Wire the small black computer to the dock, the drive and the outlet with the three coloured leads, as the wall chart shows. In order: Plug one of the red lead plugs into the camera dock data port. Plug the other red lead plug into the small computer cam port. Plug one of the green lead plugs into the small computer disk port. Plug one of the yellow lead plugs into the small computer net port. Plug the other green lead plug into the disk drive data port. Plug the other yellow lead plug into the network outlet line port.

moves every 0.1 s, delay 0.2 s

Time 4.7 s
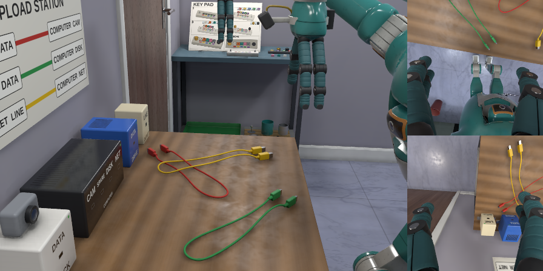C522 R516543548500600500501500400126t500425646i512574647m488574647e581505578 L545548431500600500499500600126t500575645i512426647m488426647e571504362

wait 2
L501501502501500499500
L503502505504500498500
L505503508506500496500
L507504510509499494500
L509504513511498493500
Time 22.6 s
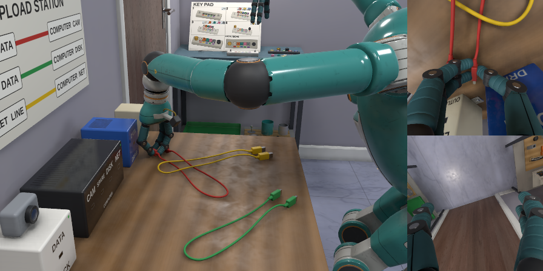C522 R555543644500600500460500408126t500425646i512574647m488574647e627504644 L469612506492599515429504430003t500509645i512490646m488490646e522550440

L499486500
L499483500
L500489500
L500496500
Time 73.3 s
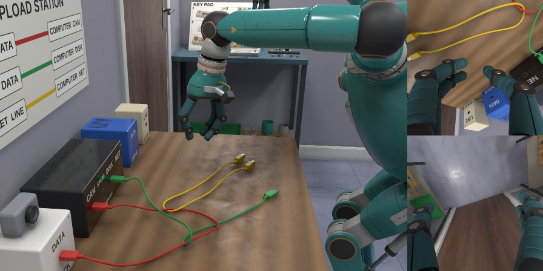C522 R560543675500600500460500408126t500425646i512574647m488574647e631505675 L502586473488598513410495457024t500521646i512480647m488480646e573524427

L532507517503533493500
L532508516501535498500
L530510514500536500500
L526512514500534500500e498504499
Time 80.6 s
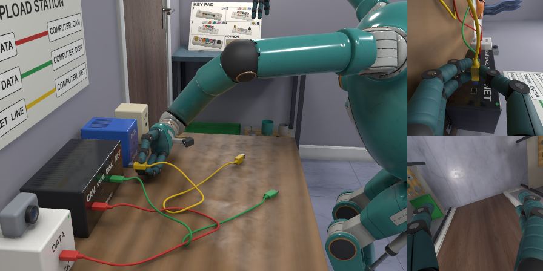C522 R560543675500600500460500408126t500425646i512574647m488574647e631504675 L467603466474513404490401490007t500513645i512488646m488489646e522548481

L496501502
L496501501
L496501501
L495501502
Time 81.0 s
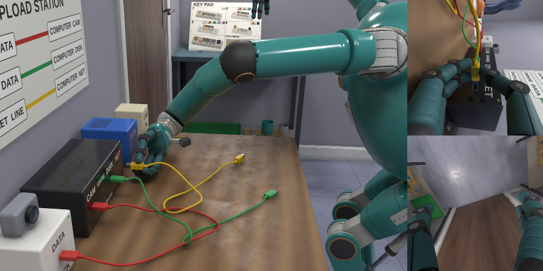C522 R560543675500600500460500408126t500425646i512574647m488574647e631504675 L465604467474513404490401490007t500513645i512488646m488489646e522549483

L495501502
L496501501
L497501499
L497501498
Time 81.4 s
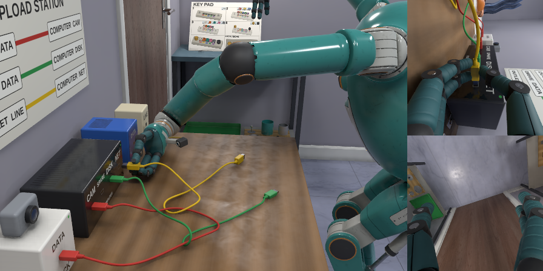C522 R560543675500600500460500408126t500425646i512574647m488574647e631504675 L463604468474513404490401490007t500513645i512488646m488489646e522550484

L497500498
L497500498
L497500498
L497501498
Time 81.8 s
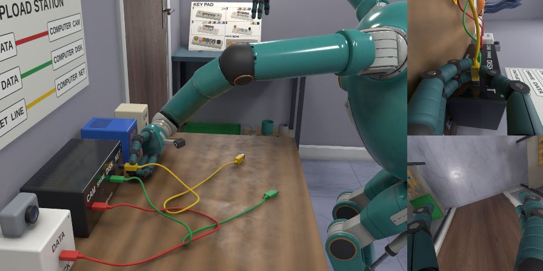C522 R560543675500600500460500408126t500425646i512574647m488574647e631504675 L462605467474513404490401490007t500513645i512488646m488489646e522551485

L496501498
L500500500t500483492i500514494m500512495
Li500515493m500513494
hold
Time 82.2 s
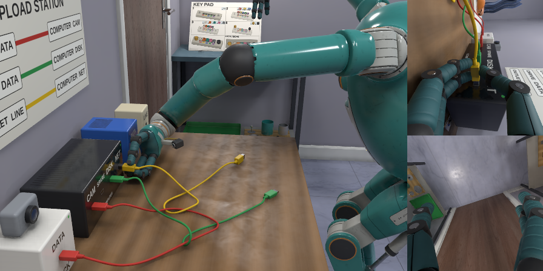C522 R560543675500600500460500408126t500425646i512574647m488574647e631504675 L461605466474513404490401490007t500513644i512488646m488489646e522551485

hold
Lm500513495
hold
Lt500484492i500514494m500512495
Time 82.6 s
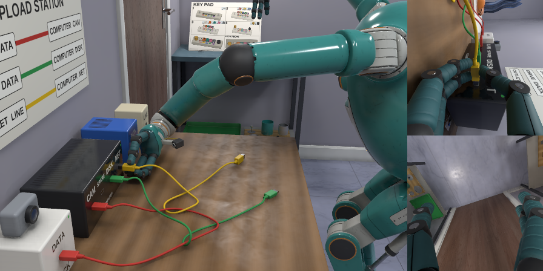C522 R560543675500600500460500408126t500425646i512574647m488574647e631504675 L461605466474513404490401490007t500513644i512488646m488489646e522551485

L499500500t500486494i500513495m500511496
L498500500
L497500500t500485493i500514494m500512495
L496500500t500482491i500516493m500514494
L495501500t500480490i500517492m500515493
L494501500i500518492m500516493
L494500500t500480490
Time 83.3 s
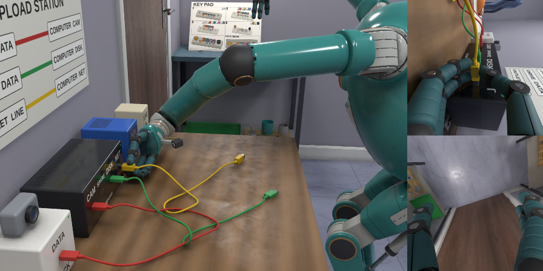C522 R560543675500600500460500408126t500425646i512574647m488574647e631504675 L461605466474513404490401490007t500512644i512488646m488489646e522551485

L494500501i500518491
L493500501
L492500500
L491500500
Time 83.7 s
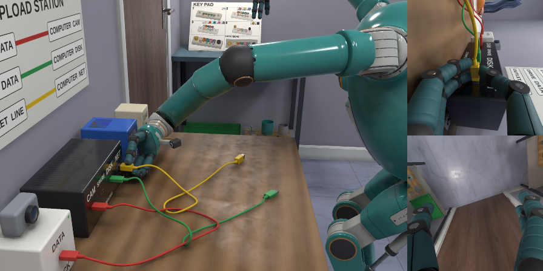C522 R560543675500600500460500408126t500425646i512574647m488574647e631504675 L460605467474513404490401490007t500512644i512488646m488489646e522552486

L491500501
L493501500
Li500517493
L495501500
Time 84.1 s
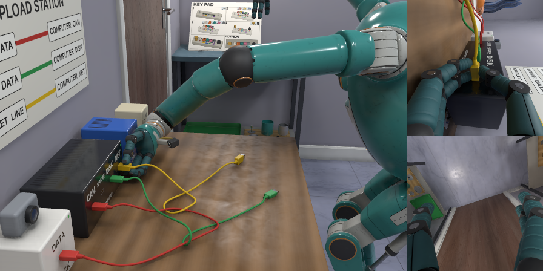C522 R560543675500600500460500408126t500425646i512574647m488574647e631504675 L458605467475513404490401490007t500512644i512488646m488489646e521553487

L497501500
L499500499
L501500499
L501501499
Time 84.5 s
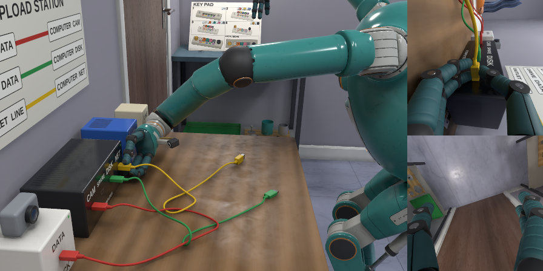C522 R560543675500600500460500408126t500425646i512574647m488574647e631504675 L459605467474513404490401490007t500512644i512488646m488489646e521552487

L501501499i500516493
hold
Li500517493m500517493
hold
Lt500479489
L500500499t500482491i500514494m500514494
Lt500492497i500506498m500506498
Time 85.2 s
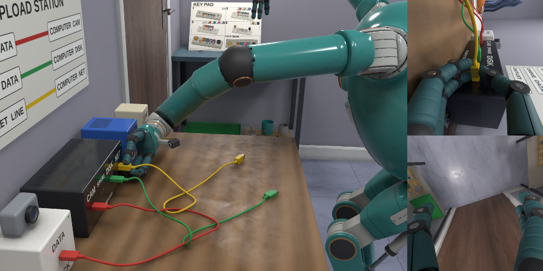C522 R560543675500600500460500408126t500425646i512574647m488574647e631504675 L459605467473513404490401490007t500512644i512488646m488489646e522552486

Lt500501500i500499500m500499500
Lt500502500i500498500m500498500
Lt500503500i500497500m500497500
Lt500503500i500496500m500496500
Lt500506500i500495500m500494500
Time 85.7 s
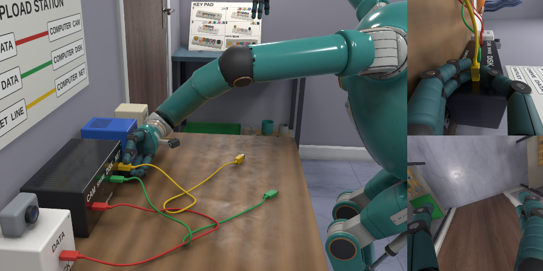C522 R560543675500600500460500408126t500425646i512574647m488574647e631504675 L459605467474513404490401490012t500515645i512486647m488487646e522552486

Lt500504500
Li500497500
Lt500501501m500497500
L500501501m500497500
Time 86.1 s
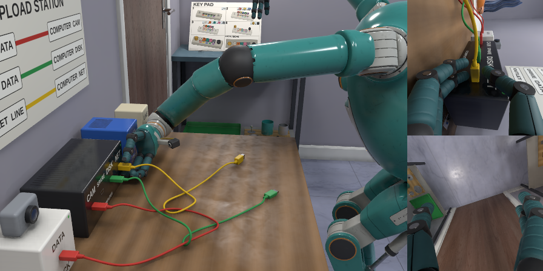C522 R560543675500600500460500408126t500425646i512574647m488574647e631504675 L459605466474513404490401490021t500520645i512481647m488483646e522552486

L503498509
L508494518m500496501
L515483520505499499500
L520473516512498499500t500501500i500499500e504463483
L521468508522496498500e508452473
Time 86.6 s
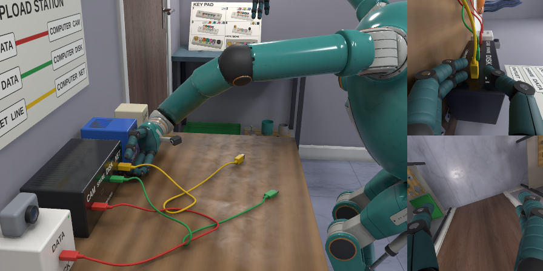C522 R559543675500600500460500408126t500425646i512574647m488574647e631504675 L461603472474514405489401488023t500520646i512481647m488480647e522548486

Re500500500 L520471500530492496500t500502500i500498500e515453463
L519478495532483498500e515471466
L517484493529473501500t500502500i500498500e511484478
L516489492525467502500
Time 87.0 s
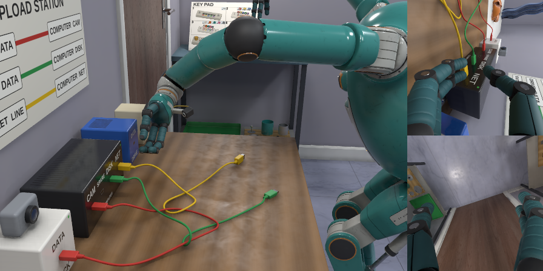C522 R560543675500600500460500408126t500425646i512574647m488574647e631504675 L471591474483548414489412453026t500522646i512479647m488479647e527531472

L517491493523465504500
L518494492520464507500
L519495491517463509500
L520496491515463511500
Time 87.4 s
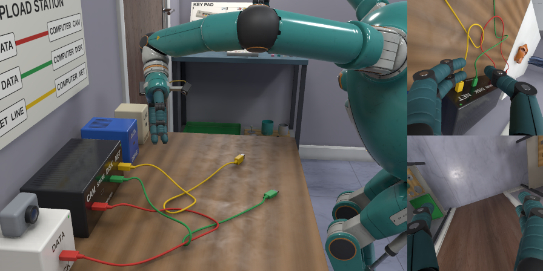C522 R559543675500600500460500408126t500425646i512574647m488574647e631504675 L479587472517577439523436426028t500523646i512478647m488479647e530529464

L521497491513463512500
L522498491511463513500
L523500491508462513500
L524500491506462513500
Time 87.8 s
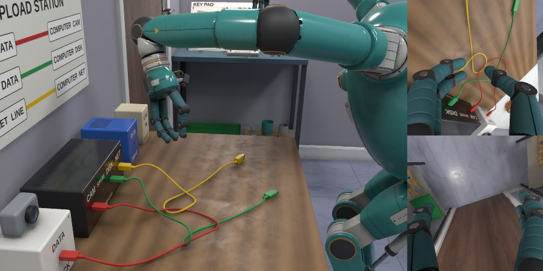C522 R559543675500600500460500408126t500425646i512574647m488574647e631504675 L488585469528592471571460442028t500523646i512478647m488479647e540527450

L525500491504462513500
L526501491502462512500
L527502491501462511500
L527502491499461511500e542500476
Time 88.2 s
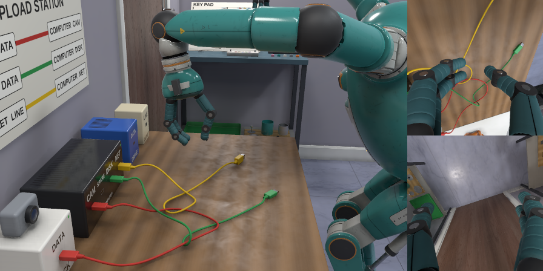C522 R560543675500600500460500408126t500425646i512574647m488574647e631504675 L499586465519598493598480490028t500523646i512478647m488479647e557525435

L526503492498461509500e539503480
L525503493497461507500
L525503492496460506500
L524504492498460504500
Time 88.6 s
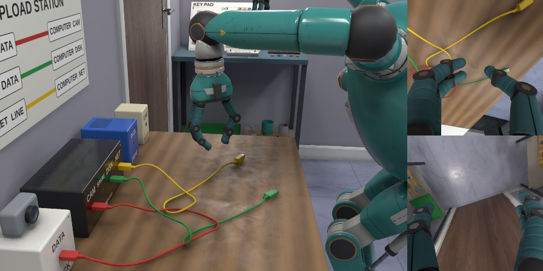C522 R560543675500600500460500408126t500425646i512574647m488574647e631504675 L510587462506600499588495547028t500523646i512478647m488479647e574525426

L523504493500459501500e524501493
L522504493500459500500e521502495
L521505493500459500500e521500496
L521506493500458500500e521499497
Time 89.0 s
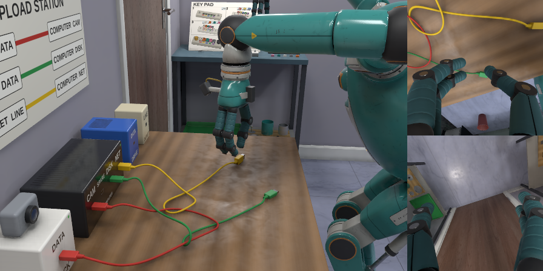C522 R560543675500600500460500408126t500425646i512574647m488574647e631504675 L520588458502600499545500589028t500523646i512478647m488479647e586526423

L520506494500458500500e521499498
L518507494500459500500e519499499
L517507494500460500500e520498499
L515508495500464500500e517497500
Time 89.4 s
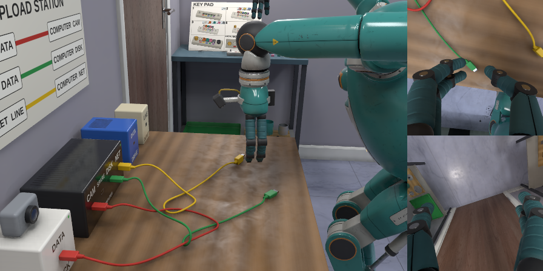C522 R560543675500600500460500408126t500425646i512574647m488574647e631504675 L530591455503600500483500599028t500523646i512478647m488479647e595525421

L512509496500469500500e514498500
L509511497500477500500
L507513498500486500500
L504509499500493500500
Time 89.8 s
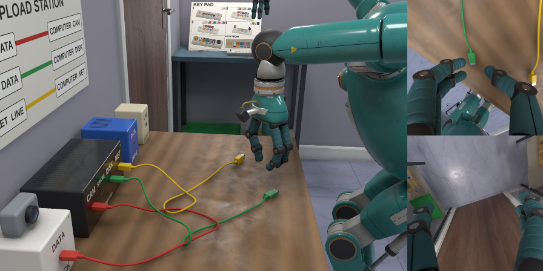C522 R560543675500600500460500408126t500425646i512574647m488574647e631504675 L535595453503600502437500577028t500523646i512478647m488479647e601524421

L501503499
hold
L500500500
Lm500499500
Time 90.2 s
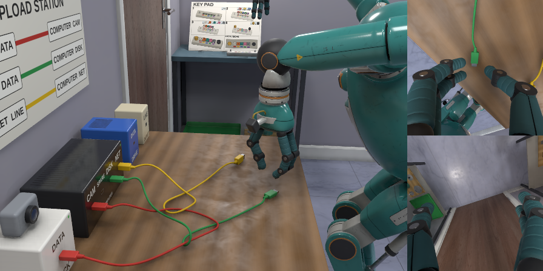C522 R560543675500600500460500408126t500425646i512574647m488574647e631504675 L537598453503600502430500571028t500523646i512478647m488479647e602524422

Lt500505501i500495501m500494501
Lt500517504i500480504m500479504
Lt500538503i500464503m500466503
Lt500545499i500460500m500456499
Lt500536496i500465496m500468496
Lt500519496m500478496
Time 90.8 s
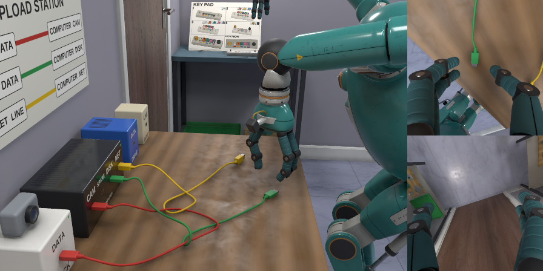C522 R560543675500600500460500408126t500425646i512574647m488574647e631504675 L537598453503600502430500571076t500547650i512454651m488455651e602524422

Lt500508497m500490497
Lt500503499
Lt500499499i500502499m500501499
Lt500489500i500511500m500511500
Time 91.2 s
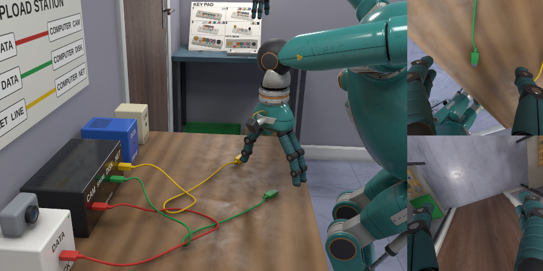C522 R560543675500600500460500408126t500425646i512574647m488574647e631504675 L537598453503600502430500571126t500574646i512427647m488427647e602524422

L499500499500501500500t500488500i500512500m500512500
L499506499t500488500i500511500m500511500
L500514499t500492500i500511500m500511500
L500515500t500494500i500511500m500511500
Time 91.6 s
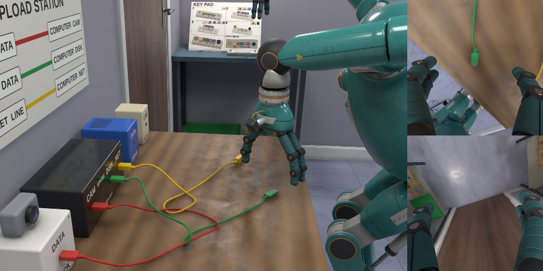C522 R560543675500600500460500408126t500425646i512574647m488574647e631504675 L537598453502600502430500572110t500564646i512438647m488437647e602524422

L500512500t500495500i500511500m500511500
L501507500t500495499i500511499m500511499
Lt500493500i500511495m500511496
Lt500492500i500512490m500512491
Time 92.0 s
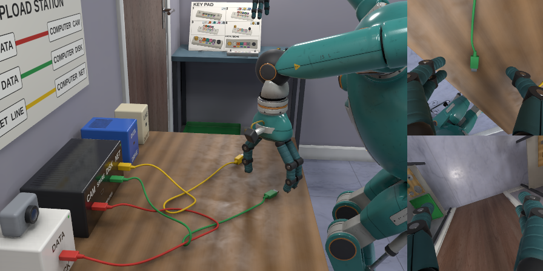C522 R560543675500600500460500408126t500425646i512574647m488574647e631504675 L537604453503600502430500572090t500556646i512450647m488449647e600523422

Lt500491500i500513485m500514485
Lt500491496i500511488m500511487
Lt500491493i500511493m500510492
Lt500491490i500510498m500510498
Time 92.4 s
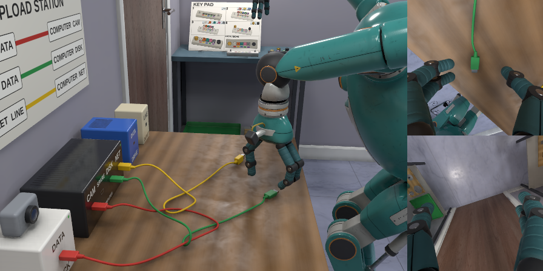C522 R560543675500600500460500408126t500425646i512574647m488574647e631504675 L537604453503600502430500572064t500547646i512466635m488466636e600523422

Lt500488487i500506500m500506500
Lt500489490i500504500m500505500
Lt500491494
Lt500494498
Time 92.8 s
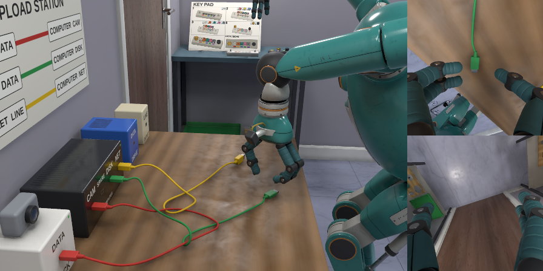C522 R560543675500600500460500408126t500425646i512574647m488574647e631504675 L537604453503600502430500572041t500534633i512476631m488476631e600523422

Lt500495500
Lt500496500
Lt500497500
hold
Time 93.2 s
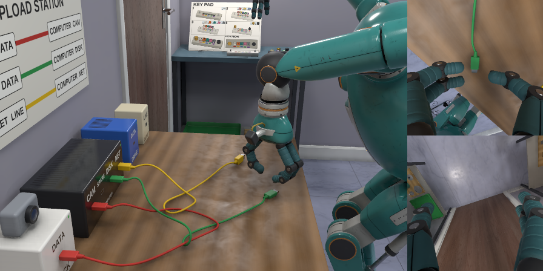C522 R560543675500600500460500408126t500425646i512574647m488574647e631504675 L537604453503600502430500572031t500526630i512477631m488477631e600523422

hold
L500512500500501500500e496504499
L500523499e492504499
L499524499e490502500
L500519500
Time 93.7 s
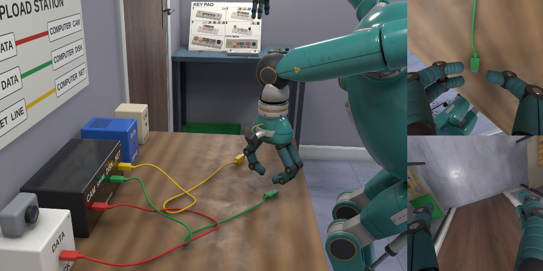C522 R560543675500600500460500408126t500425646i512574647m488574647e631504675 L537608453503600502431500572029t500524630i512477631m488477631e599524421

L501510500
L500503500
hold
hold
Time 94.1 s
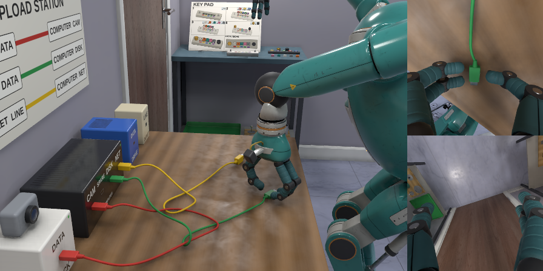C522 R560543675500600500460500408126t500425646i512574647m488574647e631504675 L537614453503600502431500572029t500524630i512477631m488477631e596524421

hold
L501500500
L501501500
L501502500
L500503500
L500503500
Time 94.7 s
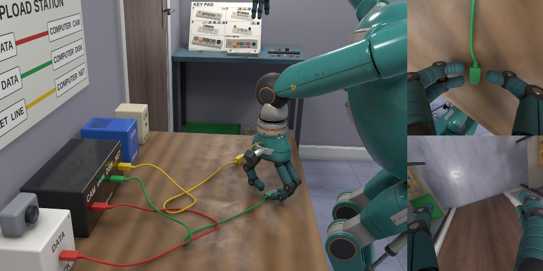C522 R560543675500600500460500408126t500425646i512574647m488574647e631504675 L537615453503600502431500572029t500524630i512477631m488477631e596524422

L500503500
L500503500
L500504500
L500504500
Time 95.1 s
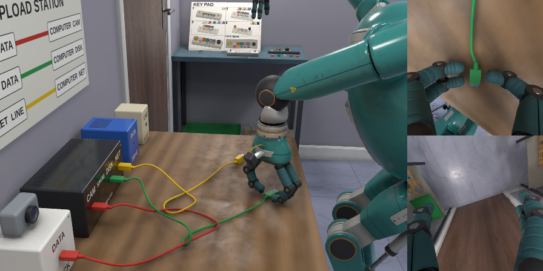C522 R560543675500600500460500408126t500425646i512574647m488574647e631504675 L537616453503600502431500572029t500524630i512477631m488477631e596524422

L500503500
L500500500
hold
hold
Li500501500
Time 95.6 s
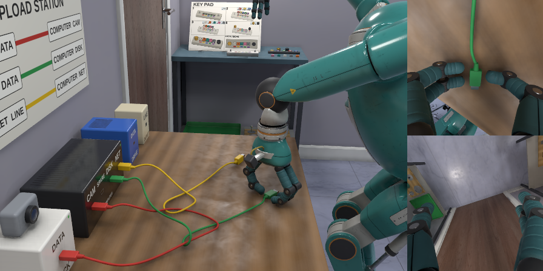C522 R560543675500600500460500408126t500425646i512574647m488574647e631504675 L537617452503600502431500572029t500523630i512478631m488478631e595524422

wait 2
L500500501
L500501501t500496500i500504500m500504500
Lt500495500i500505500m500505500
Lm500505500
Lt500497500i500505500m500505500
Lt500498500i500505500m500505500
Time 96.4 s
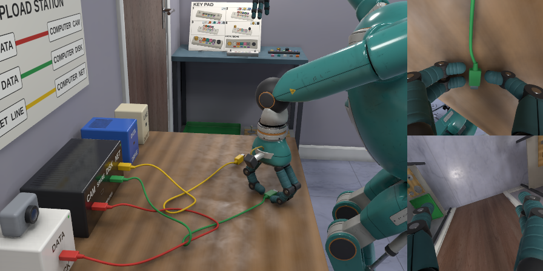C522 R560543675500600500460500408126t500425646i512574647m488574647e631504675 L537617453502600502431500572022t500520629i512481630m488481631e595524422

Lt500498500i500505500m500505500
Lt500497500i500505500m500505500
Lt500501500i500505500m500503500
Lt500499499i500500499m500501499
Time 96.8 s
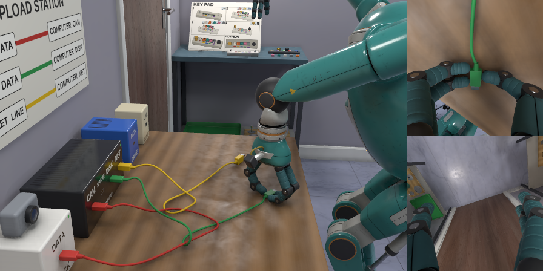C522 R560543675500600500460500408126t500425646i512574647m488574647e631504675 L537617453502600502431500572015t500518629i512486630m488486631e595524422

Lt500497498i500501499m500502498
Lt500495497i500502498m500503497
Lm500503498
L500500500t500495498i500504498m500504498
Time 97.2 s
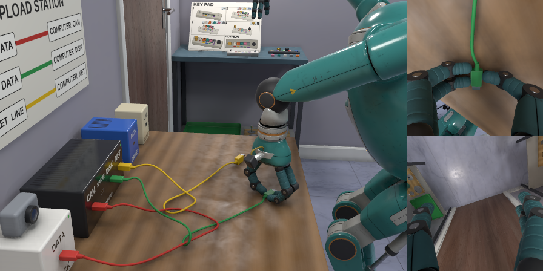C522 R560543675500600500460500408126t500425646i512574647m488574647e631504675 L537617453503600502431500572014t500518629i512487630m488487631e595524422

Lt500496499i500503499m500503499
Lt500497500
Lt500496499i500504499m500504499
Lt500493497i500506498m500506498
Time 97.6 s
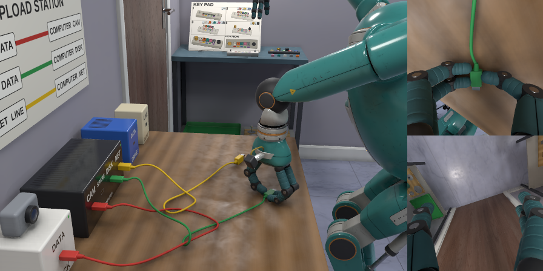C522 R560543675500600500460500408126t500425646i512574647m488574647e631504675 L537617453503600502431500572013t500517629i512487630m488487630e595524422

L500499500t500491495i500508496m500508496
L500496500
L500492500t500490495i500509496m500509496
L500487500
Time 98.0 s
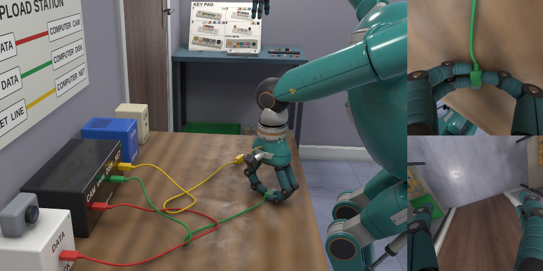C522 R560543675500600500460500408126t500425646i512574647m488574647e631504675 L537617453503600502431500572012t500516629i512487630m488488631e596524422

L500484500m500508496
L500489500
hold
hold
